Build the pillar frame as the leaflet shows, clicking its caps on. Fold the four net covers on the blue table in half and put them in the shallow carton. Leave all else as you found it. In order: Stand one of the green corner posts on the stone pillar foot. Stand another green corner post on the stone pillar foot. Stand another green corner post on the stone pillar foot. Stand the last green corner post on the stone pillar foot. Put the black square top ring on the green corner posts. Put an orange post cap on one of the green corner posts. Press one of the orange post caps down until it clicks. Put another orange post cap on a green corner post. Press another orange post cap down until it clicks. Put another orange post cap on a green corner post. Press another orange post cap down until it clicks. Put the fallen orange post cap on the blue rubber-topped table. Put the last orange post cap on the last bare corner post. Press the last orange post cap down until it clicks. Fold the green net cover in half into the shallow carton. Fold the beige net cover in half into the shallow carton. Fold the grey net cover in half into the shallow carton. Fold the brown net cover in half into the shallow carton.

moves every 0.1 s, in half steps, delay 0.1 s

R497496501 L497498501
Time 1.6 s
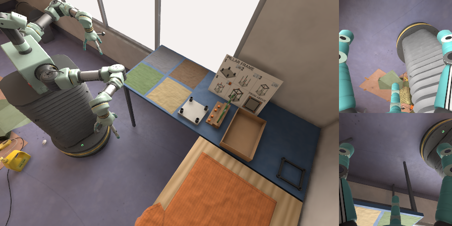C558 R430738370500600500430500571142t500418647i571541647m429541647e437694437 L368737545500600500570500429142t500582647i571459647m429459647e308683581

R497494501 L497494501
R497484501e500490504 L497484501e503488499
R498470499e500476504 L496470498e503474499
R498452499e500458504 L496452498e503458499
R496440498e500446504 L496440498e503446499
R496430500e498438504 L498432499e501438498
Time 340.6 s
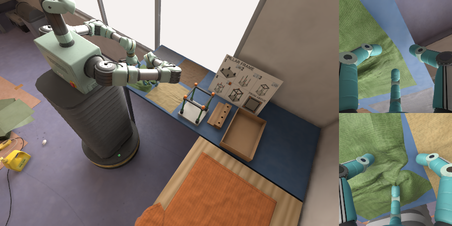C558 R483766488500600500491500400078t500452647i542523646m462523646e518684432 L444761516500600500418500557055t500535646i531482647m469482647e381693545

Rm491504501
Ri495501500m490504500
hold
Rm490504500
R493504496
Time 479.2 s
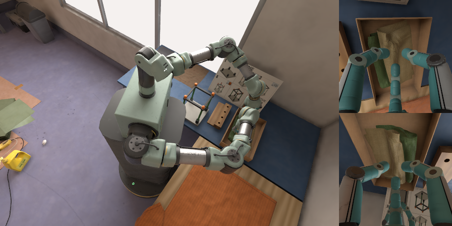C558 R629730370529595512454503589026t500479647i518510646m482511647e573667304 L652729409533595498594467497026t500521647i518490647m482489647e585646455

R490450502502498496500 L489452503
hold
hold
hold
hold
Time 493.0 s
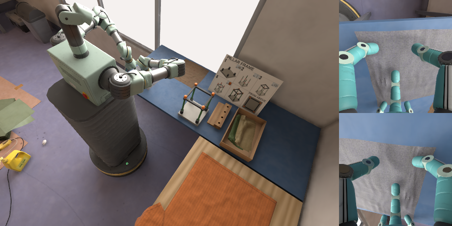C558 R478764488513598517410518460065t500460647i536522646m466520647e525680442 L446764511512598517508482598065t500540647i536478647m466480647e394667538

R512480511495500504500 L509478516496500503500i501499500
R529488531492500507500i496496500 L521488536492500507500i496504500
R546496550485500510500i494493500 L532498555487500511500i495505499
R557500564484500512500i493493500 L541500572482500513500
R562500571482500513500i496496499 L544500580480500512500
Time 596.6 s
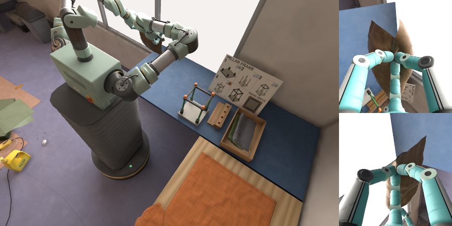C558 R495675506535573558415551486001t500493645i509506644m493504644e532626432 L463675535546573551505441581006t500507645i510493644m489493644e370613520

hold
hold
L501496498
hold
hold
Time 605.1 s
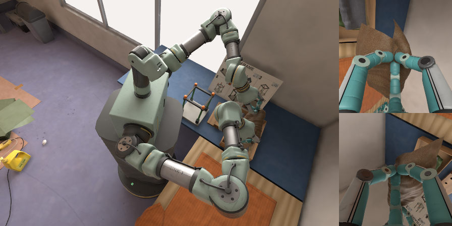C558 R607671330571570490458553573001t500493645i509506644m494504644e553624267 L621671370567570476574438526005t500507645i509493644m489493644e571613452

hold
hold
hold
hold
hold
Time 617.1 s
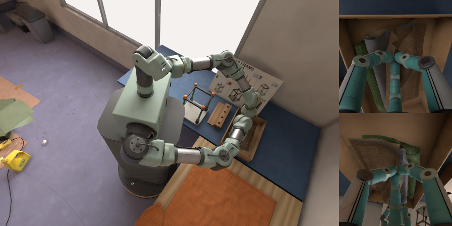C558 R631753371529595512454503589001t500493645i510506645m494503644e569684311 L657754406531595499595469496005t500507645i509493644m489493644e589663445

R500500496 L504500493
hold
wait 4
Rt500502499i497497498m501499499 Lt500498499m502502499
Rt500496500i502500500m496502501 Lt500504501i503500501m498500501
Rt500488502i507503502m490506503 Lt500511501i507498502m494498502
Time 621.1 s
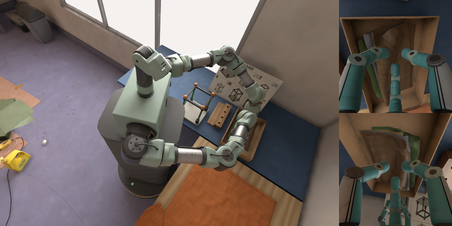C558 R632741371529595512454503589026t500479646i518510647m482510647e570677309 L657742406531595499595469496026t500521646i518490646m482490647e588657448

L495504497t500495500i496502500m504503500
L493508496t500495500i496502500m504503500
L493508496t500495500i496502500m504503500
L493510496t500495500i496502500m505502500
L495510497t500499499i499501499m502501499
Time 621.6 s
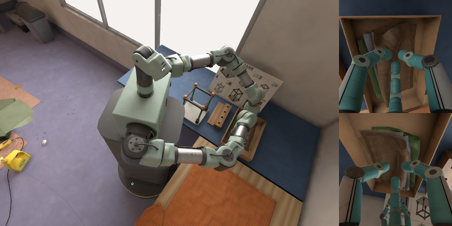C558 R632741371529595512454503589026t500479646i518510647m482510647e570677309 L656743406531595499595469496012t500513647i513493647m487493647e588658448

L493510496t500496498i494503497m506503497
L494506499t500499500i498501500m502501500
L495506497t500498500i498501499m503502499
L497514496t500496498i495503497m505503497
L500524496t500495497i494504496m507504496e505518482
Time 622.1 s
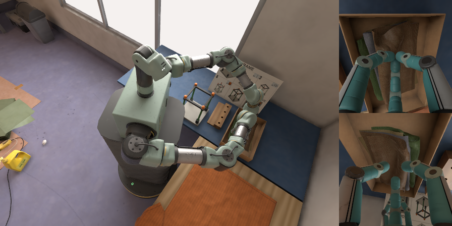C558 R632741371529595512454503589026t500479646i518510647m482510647e570677309 L656746405531595499595469496003t500509646i508495646m492495646e588659447

L503530495t500501500i501500501m500500501
L504532493t500499500i499500500m501501500
L504526493t500499500i499500500
L504518493t500497499i497502499m504502498
L506512492t500495498i494503497m506504496
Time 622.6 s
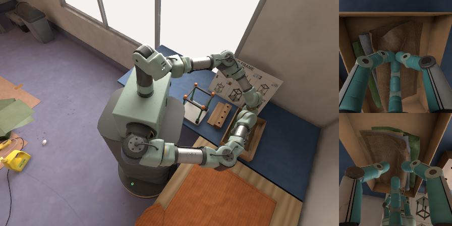C558 R632741371529595512454503589026t500479646i518510647m482510647e570677309 L657752404531595499595469496001t500509645i508495645m493496646e589663444

L506514492t500502501i501499502m498499501
L510516490
L510518490t500502501
L511518488
L510516490
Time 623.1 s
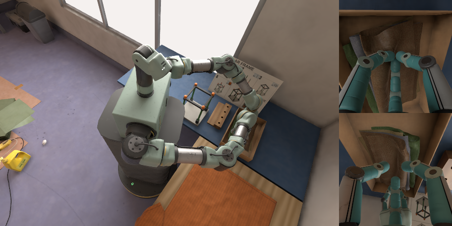C558 R631741371529595512454503589026t500479646i518510647m482510647e570677309 L659756403531595499595469496004t500510646i508495647m492495646e590666441

L507512490
L504510493
hold
L499500497
hold
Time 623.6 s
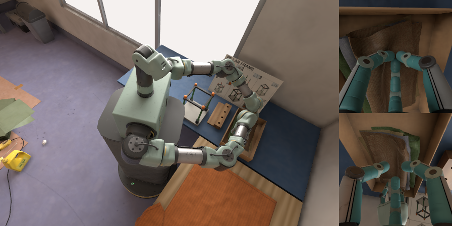C558 R632741371529595512454503589026t500479646i518510647m482510647e570677309 L661759401531595499595469496004t500510647i509495647m492495646e591670437

hold
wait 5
L494500499
L494506499
L493512501
L493514501
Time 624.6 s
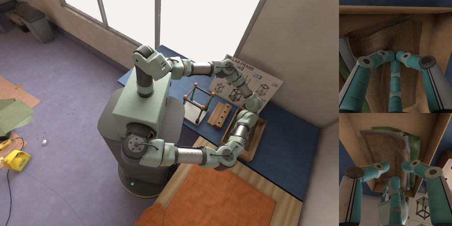C558 R632741371529595512454503589026t500479646i518510647m482510647e570677309 L661760401531595499595469496004t500510647i509495647m492495646e591670437

L493512501
L496510500
L496508498
L497508496
L498506495
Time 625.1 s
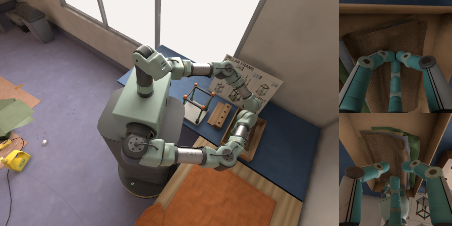C558 R631741371529595512454503589026t500479646i518510647m482510647e570677309 L661763402531595499595469496004t500510647i508495647m492495646e590672437

L501504494i501500500
L505504491m499499501
L506502492i501499500
L507502490
L505502491
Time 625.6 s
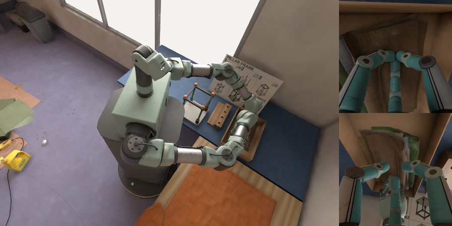C558 R631741371529595512454503589026t500479646i518510647m482510647e570677309 L662763401531595499595469496003t500510647i509496646m493495646e591674435

Lm497499502
Li500498501
L497502496m496499502
hold
Li500498501m495499502
hold
Lm495499503
Lm495498503
hold
L496500498m494498503
L496490498
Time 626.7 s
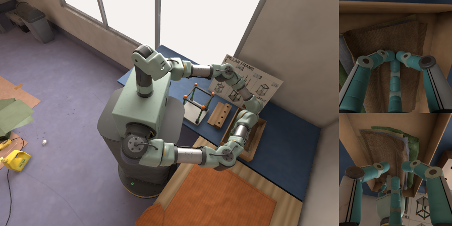C558 R631741371529595512454503589026t500479646i518510647m482510647e570677309 L663763400531595499595469496003t500510647i509495646m493495646e591674433

L495474497i500498502
L494454499e502468508
L491436500i500499500
L492424502i499501499m502500499
L490428502m504501498
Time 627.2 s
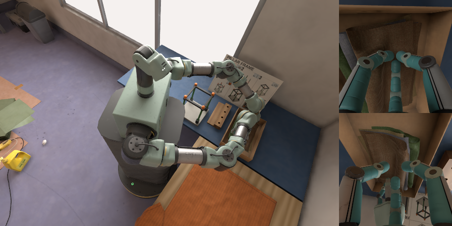C558 R632741371529595512454503589026t500479646i518510647m482510647e570677309 L663757400531595499595469496008t500510647i509494648m487494649e591670435

L492448502i500501499
hold
hold
hold
hold
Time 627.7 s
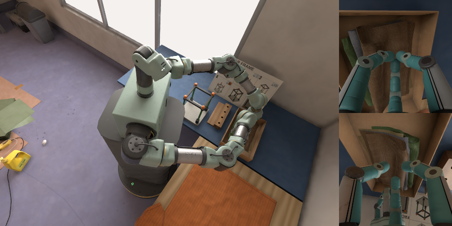C558 R632741371529595512454503589026t500479646i518510647m482510647e570677309 L662749400531595499595469496004t500510647i508495646m491495647e591663439

R488486489498498499500t500498500i502501500m498501500 L481460497498496499500t500502500i502499500m499499499
R477474474496496498500t500490500i509505500m491505500 L464422495496492498500t500510500i509495500m491495499
R464456456493492496500t500482500i516509500m484509500 L453390495495490497500t500518500i516491500m484491500e484418543
R453446443492490498500t500481500i517510500m483510500 L446382494495488497500t500524500i522488500m478488500
R448436436490490497500 L446380494494488499500t500524500i522488501m478488501
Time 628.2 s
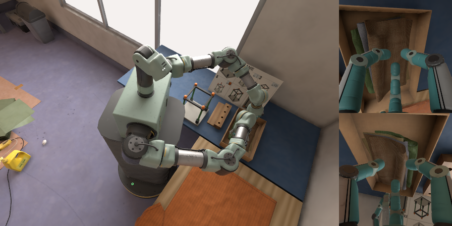C558 R628737367529595510452505587050t500466647i528516647m472516647e571675304 L657738400532595498595468501028t500523647i518489646m481489646e589656443

R445436432489490499500 L446382494494488499500m485491500
R445434432488490498500 L447382497494490499500
R447434433488490498500 L447382497494490499500t500502500e469424529
R444434434488490496500 L447382497494488499500
R444436434490490497500 L446386494494488499500
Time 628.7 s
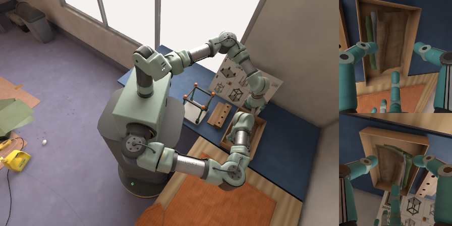C558 R618725354531595505446513583070t500457646i537521647m463521647e570664289 L647714399534594496594467510069t500543647i537479647m463479647e583639452

R444434431490488497500 L446412491496490500500
R445434432489488499500 L442442490496492500500
R445434432488490498500 L428462487496492500500
R447436433488490498500 L413466485496490500500
R447436433488490496500 L398464482494490499500
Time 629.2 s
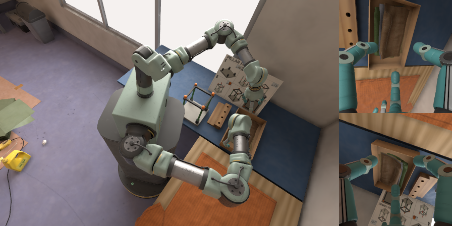C558 R607711340533594501440521577070t500457646i537521647m463521647e565652275 L635699398535594495593467518070t500543647i537479647m463478647e577627457

R445434432490490497500 L392462481494490499500
R443434433490488497500e458440443 L390462480494490499500e468452510
R443434433489490499500 L391462478494488499500
R445436432488490498500 L391462478494488499500
R449438434488490498500 L395462480495488502500
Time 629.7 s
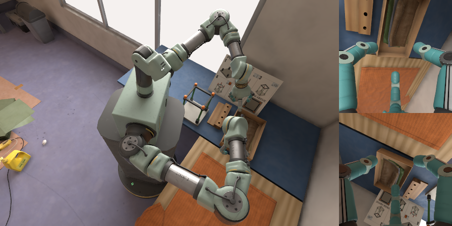C558 R596698327535594496435528571070t500457646i537521647m463521647e557640263 L614692394537593493590466527070t500543647i537479647m463478647e570618461

R455446444490490497500 L409468483496490500500
R464456456492492498500 L428474487
R476472473 L455484492497496501500
hold
hold
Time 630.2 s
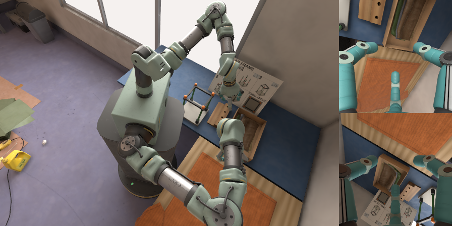C558 R589689317537593493431533565070t500457646i537521647m463521647e548631254 L599687391537592493589467532070t500543647i537479647m463478647e564610461

hold
hold
hold
hold
hold
hold
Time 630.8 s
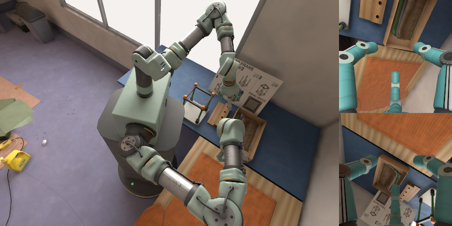C558 R589689317537593492431533565070t500457646i537521647m463521647e547631254 L599687391537593492589468533070t500543647i537479647m463478647e564609461

hold
hold
hold
hold
hold
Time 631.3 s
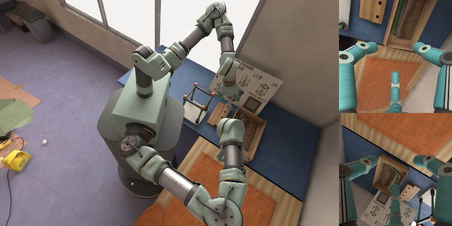C558 R589689317537593492431533565070t500457646i537521647m463521647e547631254 L599687391537593492589468533070t500543647i537479647m463478647e564609461

hold
hold
hold
hold
hold
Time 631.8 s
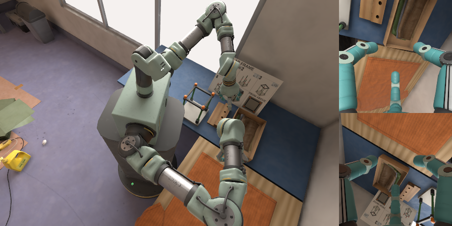C558 R589689317537593492431533565070t500457646i537521647m463521647e547631254 L599687391537593492589468533070t500543647i537479647m463478647e564609461

done
